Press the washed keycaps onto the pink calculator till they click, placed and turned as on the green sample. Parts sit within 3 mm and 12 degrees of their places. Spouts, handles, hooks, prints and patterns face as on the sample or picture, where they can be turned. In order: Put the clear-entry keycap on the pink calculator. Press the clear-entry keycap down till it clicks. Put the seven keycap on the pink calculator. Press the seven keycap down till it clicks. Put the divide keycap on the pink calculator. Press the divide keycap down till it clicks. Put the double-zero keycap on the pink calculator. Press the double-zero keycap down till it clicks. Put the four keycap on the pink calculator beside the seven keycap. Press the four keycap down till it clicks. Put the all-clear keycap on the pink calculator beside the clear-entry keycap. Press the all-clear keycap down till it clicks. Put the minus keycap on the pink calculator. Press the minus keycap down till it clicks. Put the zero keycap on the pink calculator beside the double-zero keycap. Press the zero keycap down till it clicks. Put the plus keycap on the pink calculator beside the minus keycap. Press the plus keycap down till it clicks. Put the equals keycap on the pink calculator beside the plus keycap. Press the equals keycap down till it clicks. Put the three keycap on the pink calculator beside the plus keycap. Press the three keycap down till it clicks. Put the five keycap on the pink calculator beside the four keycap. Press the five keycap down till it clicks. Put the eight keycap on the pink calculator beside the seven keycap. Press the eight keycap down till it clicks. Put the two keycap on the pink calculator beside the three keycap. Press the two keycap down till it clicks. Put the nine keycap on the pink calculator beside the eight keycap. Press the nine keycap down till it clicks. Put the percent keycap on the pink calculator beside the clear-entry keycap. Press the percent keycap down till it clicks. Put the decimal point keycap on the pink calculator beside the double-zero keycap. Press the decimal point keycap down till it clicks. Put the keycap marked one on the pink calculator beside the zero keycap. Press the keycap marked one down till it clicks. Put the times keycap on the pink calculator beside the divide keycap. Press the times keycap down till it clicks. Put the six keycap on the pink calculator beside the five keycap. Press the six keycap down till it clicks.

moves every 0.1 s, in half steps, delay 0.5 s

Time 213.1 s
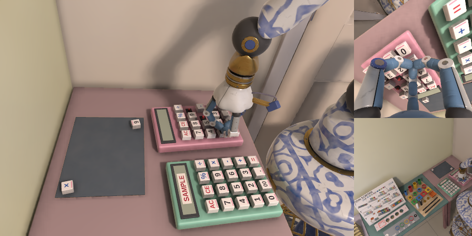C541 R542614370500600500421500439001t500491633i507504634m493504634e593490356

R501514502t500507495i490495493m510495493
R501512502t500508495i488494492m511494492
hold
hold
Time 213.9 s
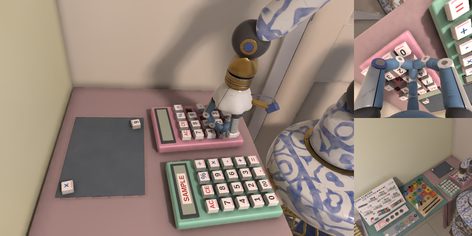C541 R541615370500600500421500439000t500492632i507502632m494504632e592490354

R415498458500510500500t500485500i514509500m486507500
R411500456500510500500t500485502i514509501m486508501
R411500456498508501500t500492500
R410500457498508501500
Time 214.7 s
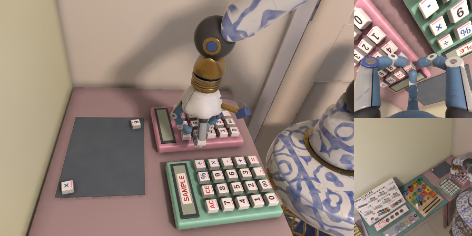C541 R520612359501600501417501445026t500478633i518510632m482510633e582495346

R411500458498510501500
R411500456498510501500
R410500457500510503500
R410500457500508503500
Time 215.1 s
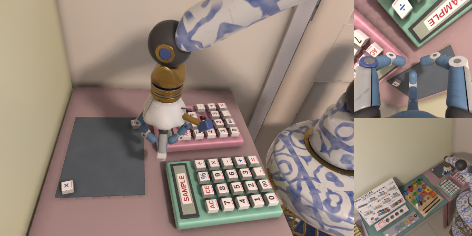C541 R501612348501600500413501451031t500477633i521512633m479512633e569503338

R411502458500508503500
R417506461500510503500
R433518469500510503500
R453530480500508503500
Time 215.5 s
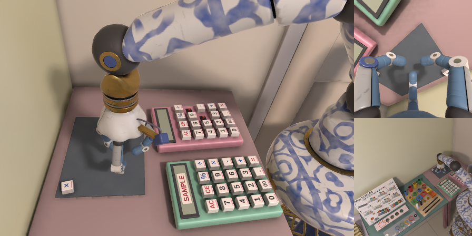C541 R481612339501600500410501457031t500477633i521512633m479512633e557515333

R475530489500506503500
R490524497498504501500
R497512500
hold
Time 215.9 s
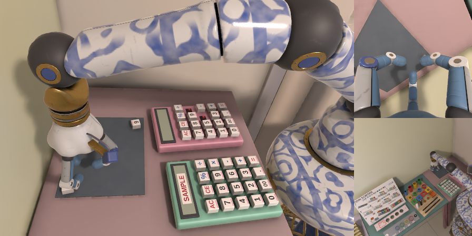C541 R464613329501600500407501463031t500477633i521512633m479512633e544532333

hold
hold
hold
R498506501
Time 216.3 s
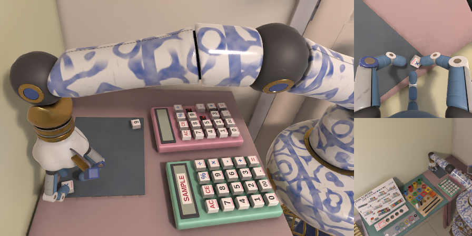C541 R459619327501600500406500467031t500477633i521512633m479512633e539543334

R498510501
R500512500
R501512502
R500508500
R500504500
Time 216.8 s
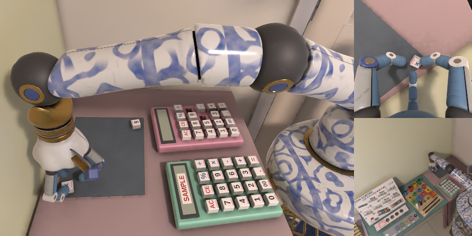C541 R459619327500600500406500467031t500477633i521512633m479512633e539543334

hold
hold
Rt500503500i498499500m503498500
Rt500505500i496498500m505497500
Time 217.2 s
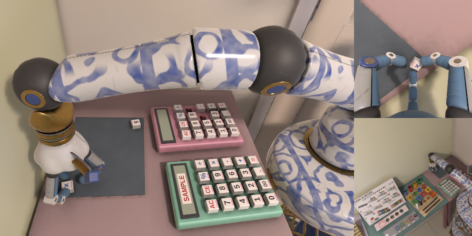C541 R459622327500600500406500467031t500477633i521512633m479512633e538544334

Rt500505500
Rt500504500i496498500m505497500
Rt500499500i499500500m501500499
Rt500499499i498499498m503499498
hold
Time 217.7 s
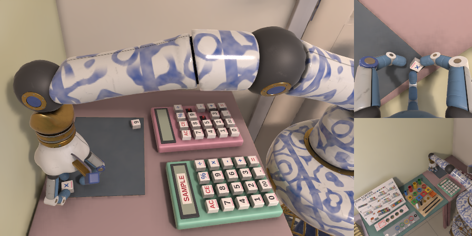C541 R459622327500600500406500467030t500477633i520512632m480512633e538544334

hold
Ri497499499
hold
hold
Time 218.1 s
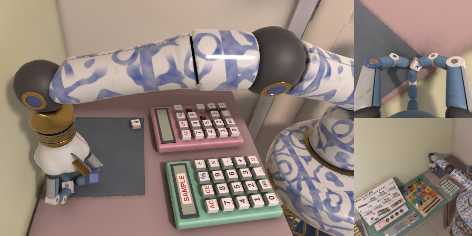C541 R459622327500600500406500467022t500482633i518510633m483509634e538544334

hold
hold
hold
hold
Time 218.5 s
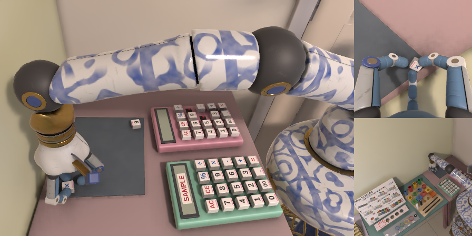C541 R459622327500600500406500467023t500481632i518510632m483509633e538544334

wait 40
R500496500
R500488500
R500472500
R502458503
R517448517500502500500e520460493
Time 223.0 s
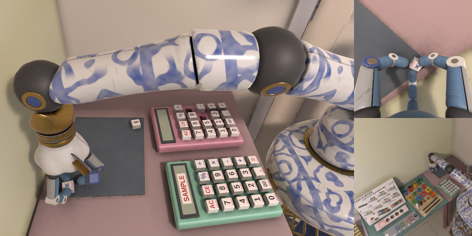C541 R459622327500600500406500467023t500481632i518509633m483509633e538544334

R533446533500504500500
R551464550500504500500
R567486565502504499500
R573498571502504499500
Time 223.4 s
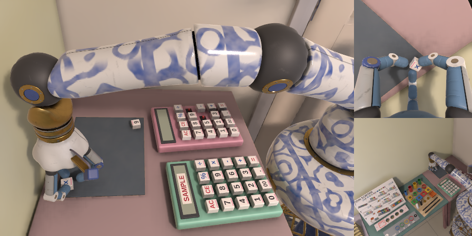C541 R459618327500600500406500467023t500481632i518509633m483509633e539543334

R575498569
R572498569500504497500
R573500571
R572500572502504499500
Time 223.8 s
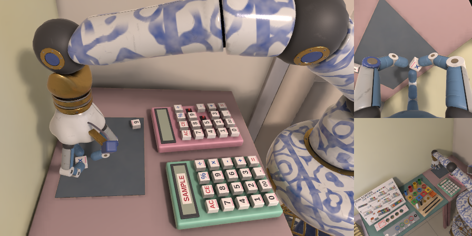C541 R467609336499600499405499469023t500481632i518509633m483509633e545530333

R570498570
R572500569502504499500
R573500571500504497500e532468524
R572498569499504498500e530472525
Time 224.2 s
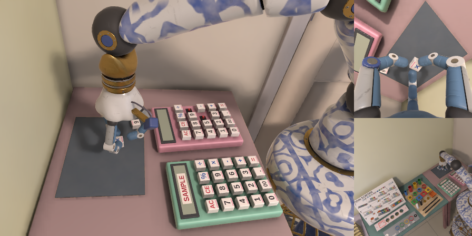C541 R483609351500600499404499472023t500481632i518509633m483509633e555515337

R569500568
R569500568502504499500
R567500565
R556500553502504499500
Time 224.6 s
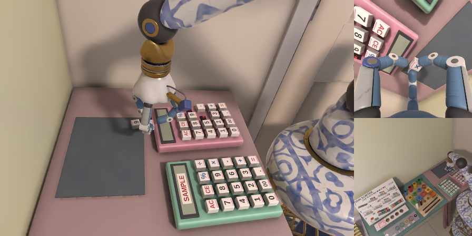C541 R499609367499600500403499475023t500481632i518509633m483509633e564506343

R544504544
R529508531500502497500
R517508517499502498500
R507506507
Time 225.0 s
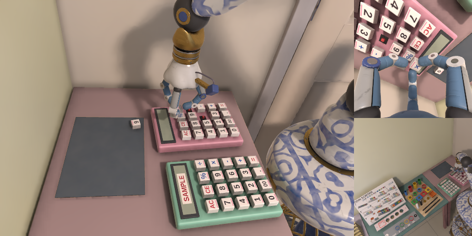C541 R514609382499600500403499477023t500481632i518509633m483509633e571499350

hold
hold
R500498500
hold
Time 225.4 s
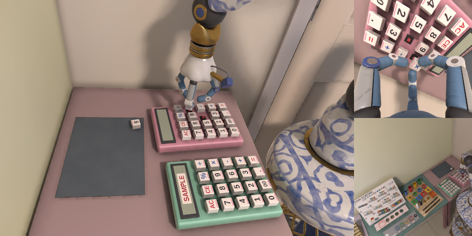C541 R522610391500600500402500479023t500481632i518509633m483509633e575497354

hold
hold
hold
hold
hold
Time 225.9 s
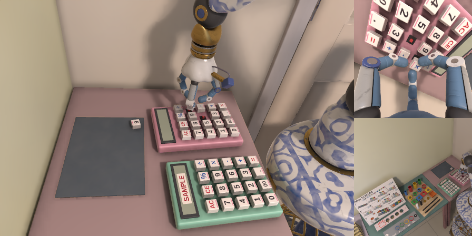C541 R523611392500600500402500479023t500481632i518509633m483509633e574497355

hold
R500500500
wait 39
R498510501
R498520501
R498518501
R500512500
R499506498
R499504498
R500502500
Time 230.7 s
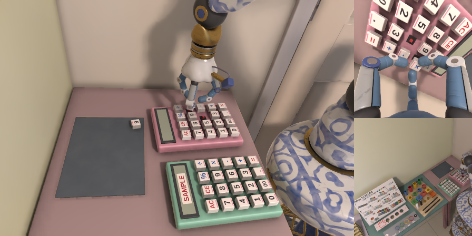C541 R523612392500600500402500479023t500481632i518509633m483509633e574497355

hold
hold
hold
hold
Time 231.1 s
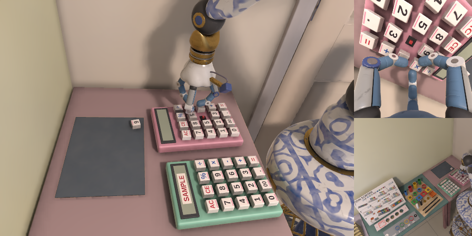C541 R523615392500600500402500479023t500481632i518509633m483509633e572498355

hold
hold
hold
hold
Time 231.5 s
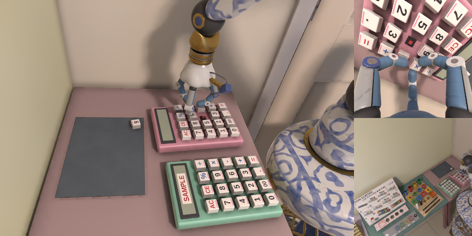C541 R523615392500600500402500479023t500481632i518509633m483509633e571499355

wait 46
Rt500498500i499501499m501501499
Rt500497501i501501500m498502500
Rt500497501i501502500m498503500
Rm497502500
Rm499501500
R500498500
R500492500
R497490500t500505500i496497500m505497500
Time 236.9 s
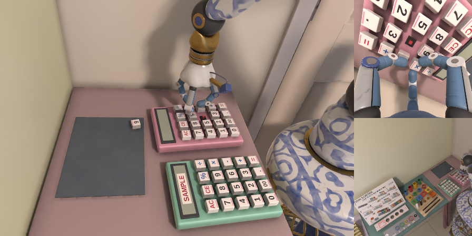C541 R523615392500600500402500479024t500480632i518510632m483509633e571499355

R489494498i491495500
R486500498t500505500i496497500
R493502497t500504500i495497500m505497500
R499500498t500503500i497498500m505497500
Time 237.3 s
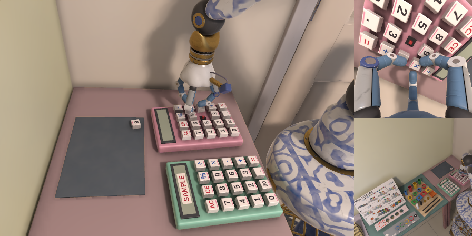C541 R523615392500600500402500479028t500478633i519511633m481511633e571499355

Rt500504500i495497500m505497500
Rt500504500i495497500m505497500
Rt500504500i495497500m505497500
Rt500505500i495497500m505497500
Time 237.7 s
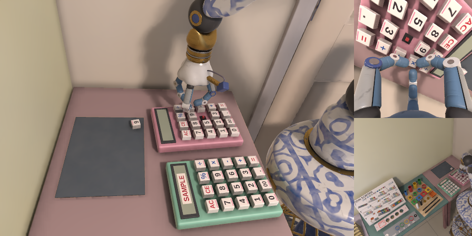C541 R521614391500600500402500479017t500483633i513508633m485508633e571499355

Rt500505500i496498499m505497499
Rt500505500
Rt500501499m503499498
R500502500t500503497i494497496m505497496
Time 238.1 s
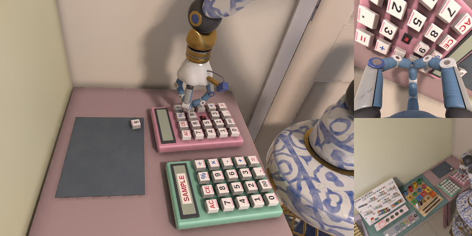C541 R521614391500600500402500479005t500488633i508505633m491505633e571499355

R500506500t500503498
R500508500t500503498
R501508502
R501512502
R501514502
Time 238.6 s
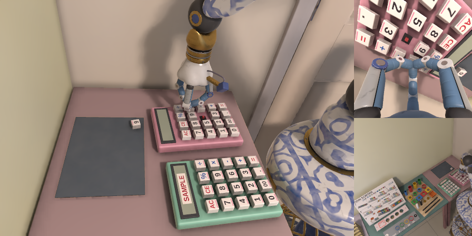C541 R521614391500600500402500479000t500492634i507504634m493504634e571499355

hold
R503512500
hold
Rt500502499
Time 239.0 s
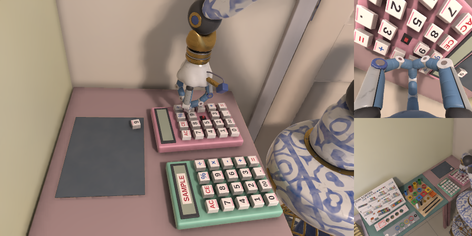C541 R521615391500600500402500479000t500492633i507503633m493503633e570499355

R501510502i495499498
R500496500
R493478497t500501499
R467476489500486500500t500498499i499501498m501500498
R440486479500468500500t500490500i507506499m493505499e475516486
R424496473500450500500t500485501i513509499m487508499
R420498471500436500500t500487501i513508500m487508500
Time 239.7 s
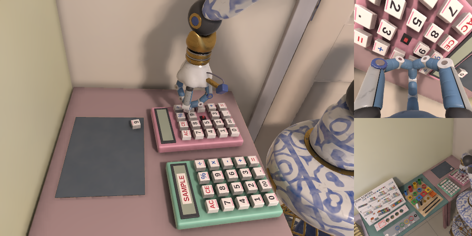C541 R520615391500600500402500479000t500492632i507503633m493503633e570499355

R421500473501430502500
R421502473500428503500t500498500
R425504471498428501500
R428510473498430501500
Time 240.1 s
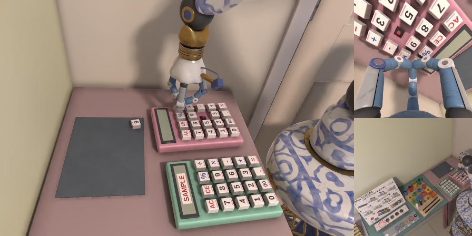C541 R514611389500600500405500468003t500489632i508504632m492504632e569500353

R443520479498438501500
R461528486500450503500
R478528494500468503500
R493522497501484502500
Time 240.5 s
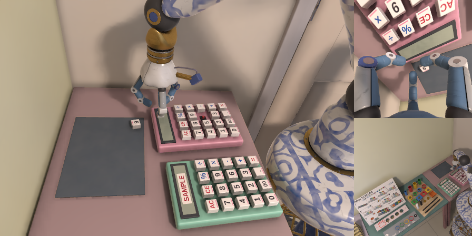C541 R496612382500600500433500425031t500476633i520512632m480512632e560507354

R500512500500492500500
R500504500
hold
hold
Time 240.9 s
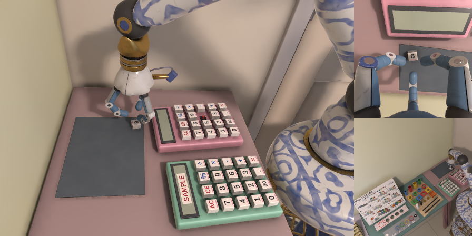C541 R484616377501600500475500403031t500476633i520512632m479512632e552514356

R500506500
R500512500
R500514500
R500512500
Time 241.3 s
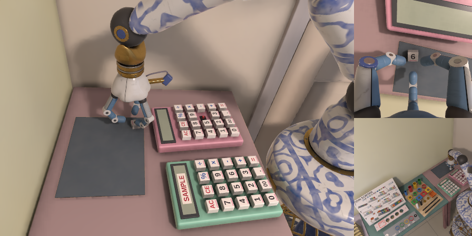C541 R483619377501600500483500401031t500476633i520512632m479512632e550516357

R501508502
R500504500
hold
R502500499t500505499i498498500m502499500
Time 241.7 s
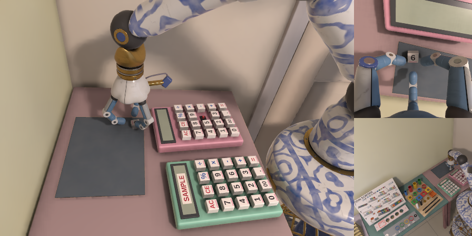C541 R483621377500600500483500402031t500476633i520512632m479512632e550516357

Rt500507499i496497500m504497500
Rt500506500
Rt500504500i496498500m504498500
Rt500499500i499499499m501500500
Rt500500499i497498498m501500499
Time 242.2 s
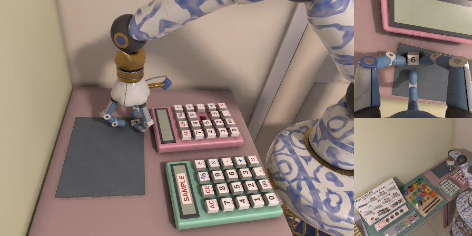C541 R483622377500600500482500402031t500476633i520512632m479512632e549517357

hold
Rt500502499i497497499m502499499
hold
hold
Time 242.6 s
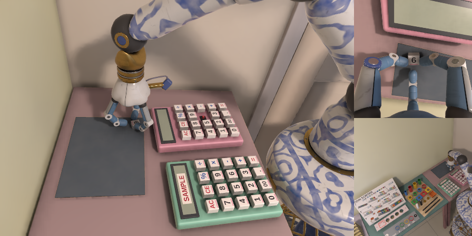C541 R483622377500600500482500402024t500481633i519511633m483509632e549517357

R500496500
R500492500e503498493
R500484500e504494492
R500474500500504500500e509490496
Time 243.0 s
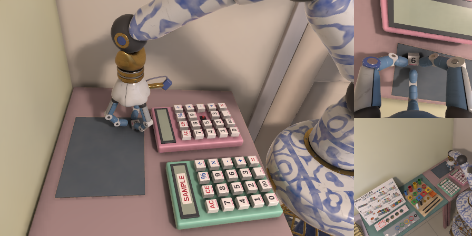C541 R483622377500600500482500402023t500480633i518511633m484509632e549517357

R503464500500522500500e513486493
R507460503500542500500e518484487
R521462505500566500500
R534466505500584500500
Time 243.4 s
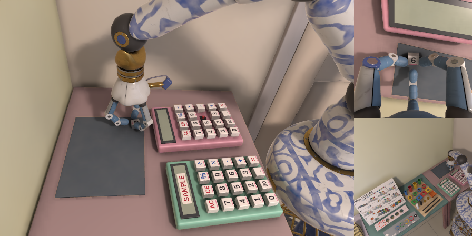C541 R483621377500600500482500402022t500480633i517511633m486509631e550517357

R545478507502590499500
R550490508502590499500
R552496507500590500500
R553498509500590500500e526482474
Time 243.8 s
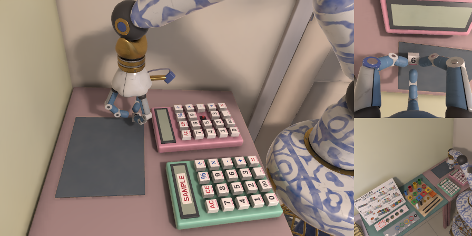C541 R484614377500600500466500406022t500480633i517511633m486509631e552514355

R553500509500592497500
R553500509500592497500
R555500507502590499500
R555500507502590499500
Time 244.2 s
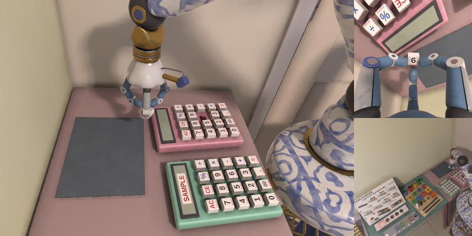C541 R493609378500600500416500446022t500480633i517511633m486509631e559508351

R553500509500592500500
R551500510500590500500e520494476
R553500509500590497500
R554500506500590497500
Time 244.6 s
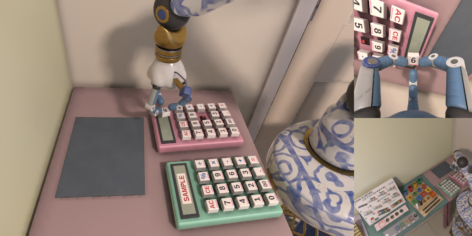C541 R504609380500600500401500513022t500480633i517511633m486509631e565504346

R552500507500590500500
R549502509502588499500
R542504507500578497500e504508472
R532504504500562497500e500510473
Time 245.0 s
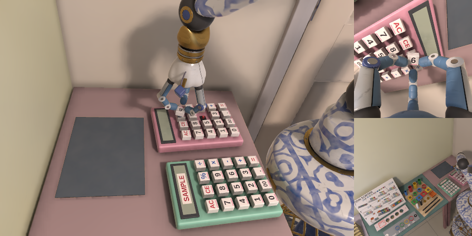C541 R516609383499600500432500573022t500480633i517511633m486509631e570501342

R521506502500540500500e498506484
R511508502500520500500
R504504502502508499500
R501500502
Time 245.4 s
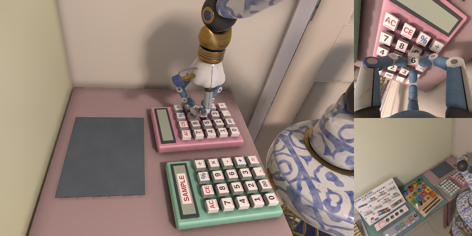C541 R527609384499600500494500600022t500480633i517511633m486509631e575500337

hold
R500500500
R500502500
R502510499
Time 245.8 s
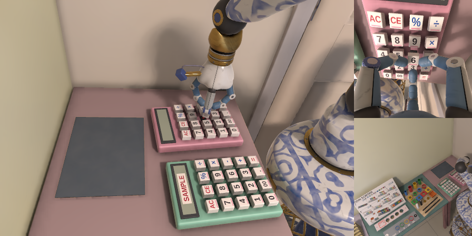C541 R533611385500600500527500596022t500480633i517511633m486509631e575502333

R502516499
R501516502
R501512502
R500506500
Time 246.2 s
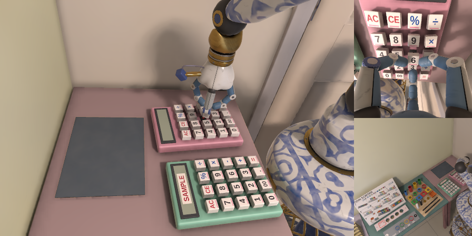C541 R533611385500600500528500596022t500480633i517511633m486509631e574502333

R500504500
R500502500498498501500
hold
R500500500500500500500
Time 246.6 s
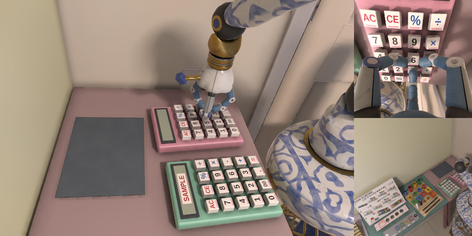C541 R533614385500600500527500596022t500480633i517511633m486509631e573503333

hold
Rt500502499i499497498
Rt500501500i500499500
Rt500499500i501500500
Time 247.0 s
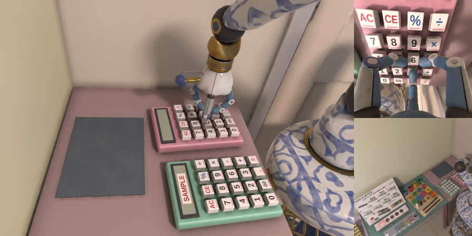C541 R533615385500600500527500596022t500480633i517511633m486509631e572503334

Rt500498500i501501500m499501500
Rt500497500i502501500m498501500
Rt500498500i501501500m497502501
Rm497501501
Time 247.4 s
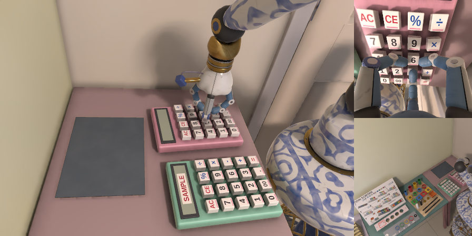C541 R533615385500600500527500596022t500480633i517511633m486509631e572503334

R500494500
R500490500t500504500i497498500m502499501
R492494499t500506500i495496500m504498501
R485498496i495496499
